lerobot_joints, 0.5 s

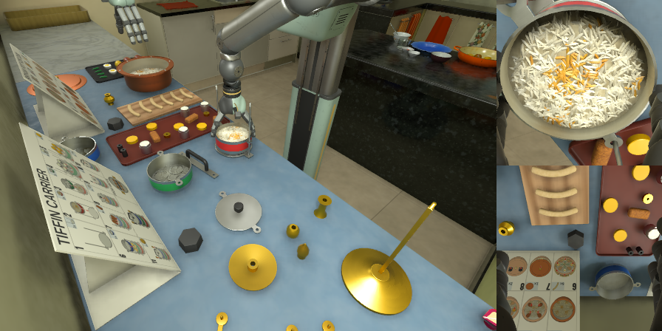R joints -43 136 37 91 -73 31 36, 554 -398 1198, 0 0 -100, 0 100 0, 126, tips 0 -75 145, 23 74 147, 0 74 147, -23 74 147. L joints 94 7 -122 102 -58 -2 -30, 428 8 927, -1 0 -100, 83 -56 0, 126, tips 0 73 146, 23 -72 147, 0 -75 146, -23 -72 147. Torso joints 865. Base. Camera 937 600 1456, -53 -53 -67, -72 69 2
{"right_j1.pos": -42.9, "right_j2.pos": 135.7, "right_j3.pos": 36.6, "right_j4.pos": 91.0, "right_j5.pos": -72.8, "right_j6.pos": 31.3, "right_j7.pos": 36.1, "right_grip.pos": 100, "right_thumb_x.pos": 0.0, "right_thumb_y.pos": -75.3, "right_thumb_z.pos": 145.1, "right_index_x.pos": 23.0, "right_index_y.pos": 73.6, "right_index_z.pos": 146.7, "right_middle_x.pos": 0.0, "right_middle_y.pos": 73.6, "right_middle_z.pos": 146.7, "right_ring_x.pos": -23.0, "right_ring_y.pos": 73.6, "right_ring_z.pos": 146.7, "left_j1.pos": 94.3, "left_j2.pos": 6.6, "left_j3.pos": -122.1, "left_j4.pos": 102.4, "left_j5.pos": -58.1, "left_j6.pos": -2.2, "left_j7.pos": -29.9, "left_grip.pos": 100, "left_thumb_x.pos": 0.0, "left_thumb_y.pos": 73.2, "left_thumb_z.pos": 145.6, "left_index_x.pos": 23.0, "left_index_y.pos": -71.8, "left_index_z.pos": 147.1, "left_middle_x.pos": 0.0, "left_middle_y.pos": -75.4, "left_middle_z.pos": 145.7, "left_ring_x.pos": -23.0, "left_ring_y.pos": -72.4, "left_ring_z.pos": 147.1, "t1.pos": 864.8, "forward.pos": 0.0, "left.pos": 0.0, "turn_left.pos": 0.0}

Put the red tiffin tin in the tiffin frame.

{"right_j1.pos": -43.0, "right_j2.pos": 135.8, "right_j3.pos": 36.6, "right_j4.pos": 90.9, "right_j5.pos": -72.8, "right_j6.pos": 31.4, "right_j7.pos": 36.1, "right_grip.pos": 100, "right_thumb_x.pos": 0.0, "right_thumb_y.pos": -75.3, "right_thumb_z.pos": 145.1, "right_index_x.pos": 23.0, "right_index_y.pos": 73.6, "right_index_z.pos": 146.8, "right_middle_x.pos": 0.0, "right_middle_y.pos": 73.6, "right_middle_z.pos": 146.8, "right_ring_x.pos": -23.0, "right_ring_y.pos": 73.6, "right_ring_z.pos": 146.8, "left_j1.pos": 93.8, "left_j2.pos": 6.5, "left_j3.pos": -122.3, "left_j4.pos": 101.9, "left_j5.pos": -57.8, "left_j6.pos": -2.5, "left_j7.pos": -30.2, "left_grip.pos": 100, "left_thumb_x.pos": 0.0, "left_thumb_y.pos": 74.3, "left_thumb_z.pos": 145.5, "left_index_x.pos": 23.0, "left_index_y.pos": -72.3, "left_index_z.pos": 147.6, "left_middle_x.pos": 0.0, "left_middle_y.pos": -76.8, "left_middle_z.pos": 145.5, "left_ring_x.pos": -23.0, "left_ring_y.pos": -73.1, "left_ring_z.pos": 147.5, "t1.pos": 864.7, "forward.pos": 0.0, "left.pos": 0.0, "turn_left.pos": 0.0}
